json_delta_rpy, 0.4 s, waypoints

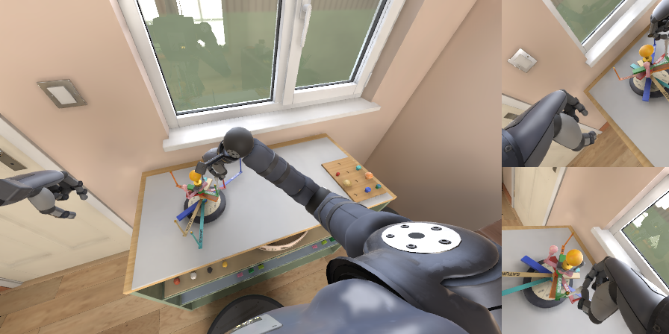R 519 -93 185, 2 1 -100, 93 37 2, 0, tips 17 37 106, 19 53 108, 6 44 74, -10 40 66, -21 39 60. L 501 252 270, 2 -1 -100, -94 33 -2, 20, tips 15 -22 125, 15 -72 126, 6 -43 74, -10 -40 66, -21 -39 60. Base. Head -26 46. Camera 123 -35 623, 63 -30 -72, -43 -90 0

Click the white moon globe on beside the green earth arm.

{"right": {"position": {"x": -1.6, "y": -3.5, "z": -8.1}, "thumb": {"thumb_x": 0.0, "thumb_y": 6.4, "thumb_z": 0.2}, "index": {"index_x": 0.1, "index_y": -0.6, "index_z": -0.2}, "middle": {"middle_x": -0.1, "middle_y": 0.1, "middle_z": 0.2}, "ring": {"ring_x": -0.1, "ring_y": 0.1, "ring_z": 0.3}, "little": {"little_x": 0.4, "little_y": 0.1, "little_z": 0.1}}, "left": {"thumb": {"thumb_x": 0.1, "thumb_y": 0.7, "thumb_z": 0.0}, "index": {"index_x": -0.2, "index_y": -0.2, "index_z": -0.1}, "middle": {"middle_x": -0.1, "middle_y": -0.2, "middle_z": 0.3}, "ring": {"ring_x": 0.0, "ring_y": 0.0, "ring_z": -0.3}, "little": {"little_x": 0.2, "little_y": 0.1, "little_z": 0.0}}, "head": {"pan": -0.2, "tilt": 0.0}}
